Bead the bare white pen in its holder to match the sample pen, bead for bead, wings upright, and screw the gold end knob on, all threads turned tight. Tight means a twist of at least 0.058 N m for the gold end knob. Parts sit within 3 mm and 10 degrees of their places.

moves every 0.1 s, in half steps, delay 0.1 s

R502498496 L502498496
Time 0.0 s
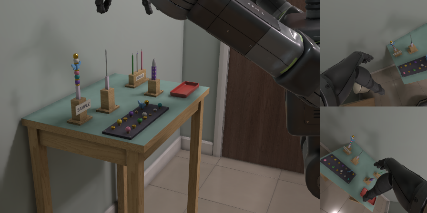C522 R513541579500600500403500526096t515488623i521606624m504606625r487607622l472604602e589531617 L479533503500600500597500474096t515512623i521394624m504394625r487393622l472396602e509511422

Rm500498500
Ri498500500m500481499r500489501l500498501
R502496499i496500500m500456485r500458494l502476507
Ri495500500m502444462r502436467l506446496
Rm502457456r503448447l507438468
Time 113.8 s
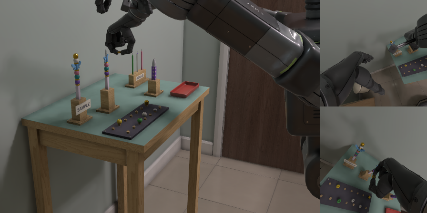C522 R467574559500600500413500548002t517534606i518557608m506544567r490541559l478540554e548541597 L479533503500600500597500474096t515512623i521394624m504394625r487393622l472396602e509511422

R453474565500488500500
R458490555500492500500
R468504541
R480508527
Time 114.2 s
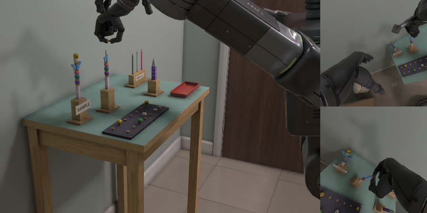C522 R458570572501600500409501541002t517534606i518557608m506544567r490541559l478540554e549540597 L479533503500600500597500474096t515512623i521394624m504394625r487393622l472396602e509511422

R489510513
R498508504
R502504499501500502500
hold
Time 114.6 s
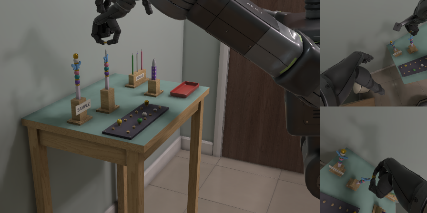C522 R455572575500600500409500541002t517534606i518557608m506544567r490541559l478540554e548541597 L479533503500600500597500474096t515512623i521394624m504394625r487393622l472396602e509511422

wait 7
R502494496
hold
hold
hold
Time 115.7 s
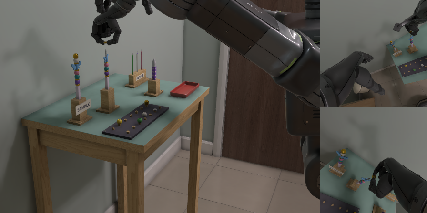C522 R455572574500600500409500541002t517534606i518557608m506544567r490541559l478540554e548541597 L479533503500600500597500474096t515512623i521394624m504394625r487393622l472396602e509511422

R502500499
R502504499
R502506499t499503498i501496498m500501499r500500499
R500508500
R499508498
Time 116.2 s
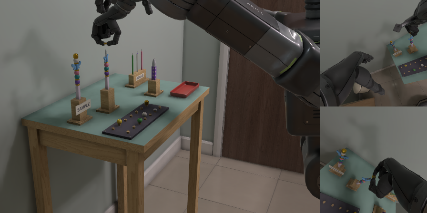C522 R455573574500600500409500541002t517534606i518557608m506544567r490541559l478540554e548541597 L479533503500600500597500474096t515512623i521394624m504394625r487393622l472396602e509511422

R500510497
R502510499
R502510499
R502508499
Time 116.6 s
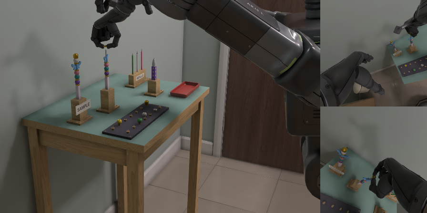C522 R455576574500600500409500541002t516534606i519557608m506544566r490541559l478540554e548543598 L479533503500600500597500474096t515512623i521394624m504394625r487393622l472396602e509511422

R503506498
R503504498
R502502499
R502502499
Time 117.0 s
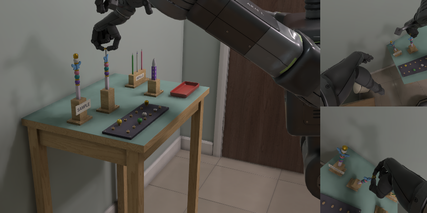C522 R455577574500600500409500541002t516534606i519557608m506544566r490541559l478540554e548544598 L479533503500600500597500474096t515512623i521394624m504394625r487393622l472396602e509511422

R502502499
hold
R502500499t501502500
R502502499
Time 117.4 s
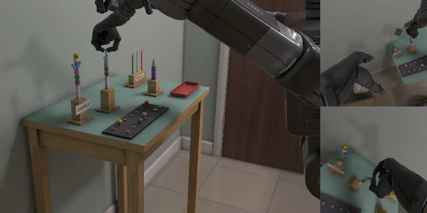C522 R455578574500600500409500541002t516534606i519557608m506544566r490541559l478540554e548544598 L479533503500600500597500474096t515512623i521394624m504394625r487393622l472396602e509511422

hold
hold
hold
R503504498
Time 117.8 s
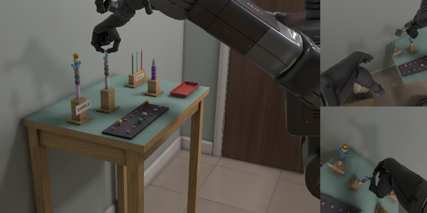C522 R455579574500600500409500541002t517533607i519557608m506544566r490541559l478540554e548544598 L479533503500600500597500474096t515512623i521394624m504394625r487393622l472396602e509511422

R503510498
R502512499
R502508499
hold
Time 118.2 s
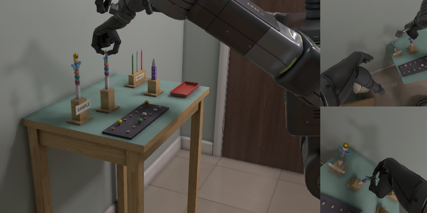C522 R455581574500600500409500541002t517533607i519557608m506544566r490541559l478540554e549545598 L479533503500600500597500474096t515512623i521394624m504394625r487393622l472396602e509511422

hold
hold
Rt500501499i500498499
Rt500500499i500499500
Rt500499500i500501500
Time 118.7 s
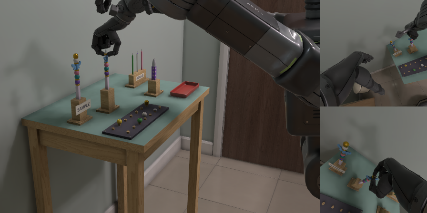C522 R455582574500600500409500541002t517533607i519557608m506544566r490541559l478540554e549545598 L479533503500600500597500474096t515512623i521394624m504394625r487393622l472396602e509511422

Rt500498500i500502500
Rt500497500i500503499
Rt500496501i500503500
Rt500493500i499509499m500499503r500500502l500500502
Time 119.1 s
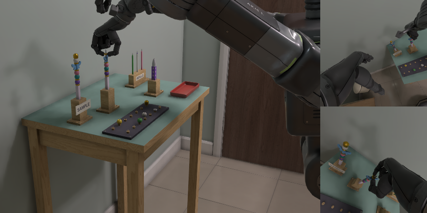C522 R455582574500600500409500541005t517532607i519559608m506544566r490541559l478540554e549545598 L479533503500600500597500474096t515512623i521394624m504394625r487393622l472396602e509511422

Rt500496500i499507500m500499505l501498503
Rm500500506
Rm500500505r500500502l501499503
Rt501500500
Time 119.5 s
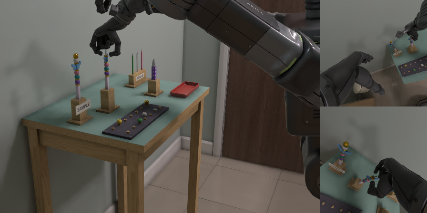C522 R455582574500600500409500541014t517526607i518567608m506544570r490541561l479539556e549545598 L479533503500600500597500474096t515512623i521394624m504394625r487393622l472396602e509511422

Rm500500502r500500502l500500502
R502494499r500500502l500500502
R502486499m500500501
R502478499r500500502
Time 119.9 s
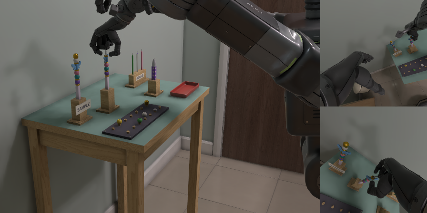C522 R455581574500600500409500541014t517526607i518567608m506544574r490541563l479539559e549545598 L479533503500600500597500474096t515512623i521394624m504394625r487393622l472396602e509511422

R502472499
R505468497
R513468493r500499501
R527476486500512500500
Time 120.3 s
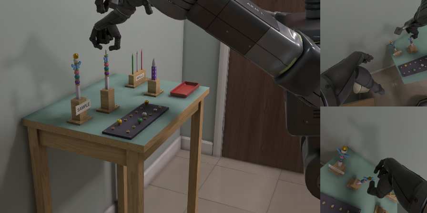C522 R456576574500600500409500541014t517526607i518567608m506544574r490541565l479539559e548543598 L479533503500600500597500474096t515512623i521394624m504394625r487393622l472396602e509511422

R542486480500532500500
R559500470500554500500
R572516463500570500500
R572536460500580500500
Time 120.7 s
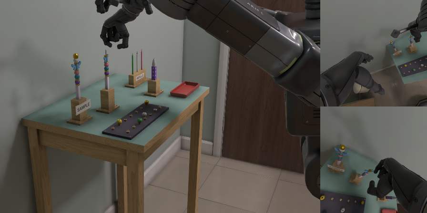C522 R465575570499600500424500565014t517526607i518567608m506544574r490540566l479539559e549540598 L479533503500600500597500474096t515512623i521394624m504394625r487393622l472396602e509511422

R565556461499584498500e469488463
R556574462500586497500e462476451
R547578466500586497500e462470444
R546582467500586497500e461476439
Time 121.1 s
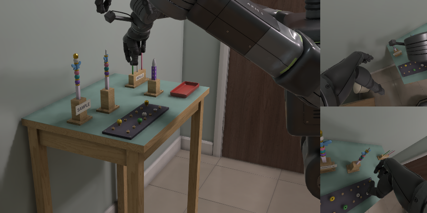C522 R478587562499600500474500597014t517526607i518567608m506544574r490540566l479539559e544538592 L479533503500600500597500474096t515512623i521394624m504394625r487393622l472396602e509511422

R545578470499586498500e462480436
R542572472499578498500e470486445
R535558477500564500500e472494451
R524550483500544500500e479496461
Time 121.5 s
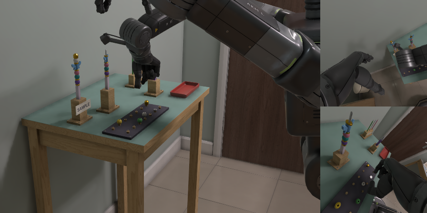C522 R487603556499600500532500595014t517526607i518567608m506544574r490540566l479539559e537534580 L479533503500600500597500474096t515512623i521394624m504394625r487393622l472396602e509511422

R511544492500522500500e486508478
R503542498e489518488
R503550500499500498500
R503550500
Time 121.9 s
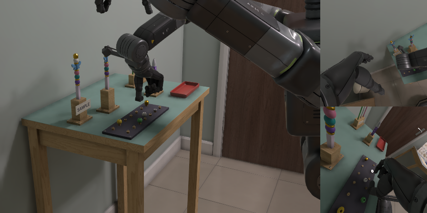C522 R489614554499600500545500589014t517526607i518567608m506544574r490540566l479539559e534535575 L479533503500600500597500474096t515512623i521394624m504394625r487393622l472396602e509511422

R501538502
R501526502e497524502
R502514499e497522502
hold
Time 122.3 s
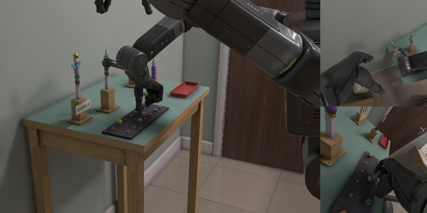C522 R489622555500600500545500589014t517526607i518567608m506544574r490540566l479539559e533541575 L479533503500600500597500474096t515512623i521394624m504394625r487393622l472396602e509511422

hold
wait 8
R501500502
hold
hold
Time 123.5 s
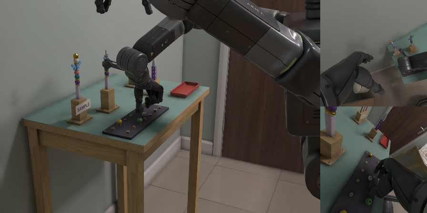C522 R489622555500600500545500589014t517526607i518567608m506544574r490540566l479539559e533542575 L479533503500600500597500474096t515512623i521394624m504394625r487393622l472396602e509511422

hold
R503500500
R503504500
R503508500
R500508500
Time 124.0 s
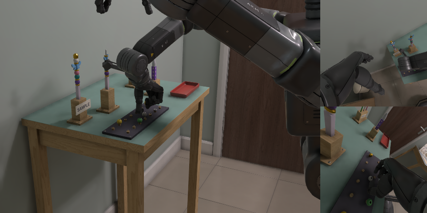C522 R489623555500600500545500589014t517526607i518567608m506544574r490540566l479539559e533542575 L479533503500600500597500474096t515512623i521394624m504394625r487393622l472396602e509511422

R500508500
R502506499
R502508499
R502508499
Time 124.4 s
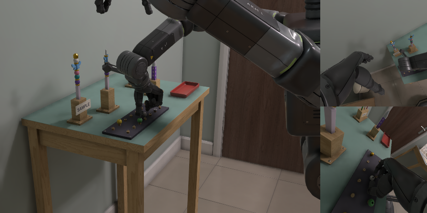C522 R488625555500600500545500589014t517526607i518567608m506544574r490540566l479539559e532544575 L479533503500600500597500474096t515512623i521394624m504394625r487393622l472396602e509511422

R503508500
R503508500
R501506502
R500502500
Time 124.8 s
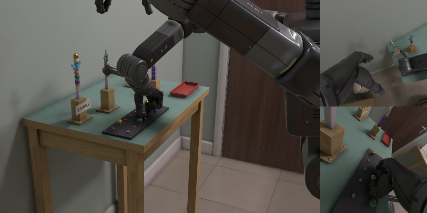C522 R489627555500600500545500589014t517526607i518567608m506544574r490540566l479539559e532545575 L479533503500600500597500474096t515512623i521394624m504394625r487393622l472396602e509511422

R502500499
R502502499
hold
R502498499
hold
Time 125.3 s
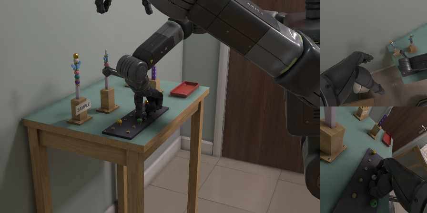C522 R488628555500600500545500589014t517526607i518567608m506544574r490540566l479539559e532546574 L479533503500600500597500474096t515512623i521394624m504394625r487393622l472396602e509511422

hold
Ri499501500
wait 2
Rt500503500i500498501
Rt500505500i500495501
hold
Rt500503500i501495500
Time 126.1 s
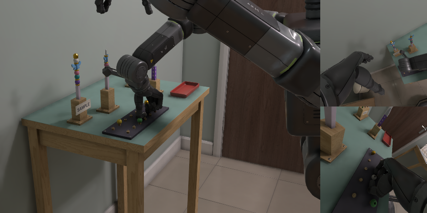C522 R488628555500600500545500589010t517529607i517565608m506544574r490540566l479539559e532545574 L479533503500600500597500474096t515512623i521394624m504394625r487393622l472396602e509511422

Ri501494500
Rt500501500
Rt500502500i500495500
Rt500500499i500499499
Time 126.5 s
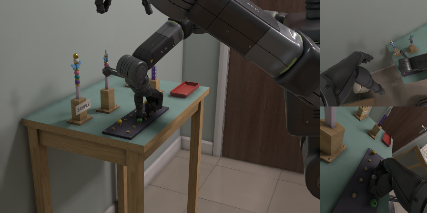C522 R488628555500600500545500589006t517531607i518560608m506544574r490540566l479539559e532545574 L479533503500600500597500474096t515512623i521394624m504394625r487393622l472396602e509511422

Rt500502498i500498498m500500497r500500498l500501498
Rr500500497l501500497
Rt501504499i501497499m500500497
Rt501502499m500500497r500500497l501500498
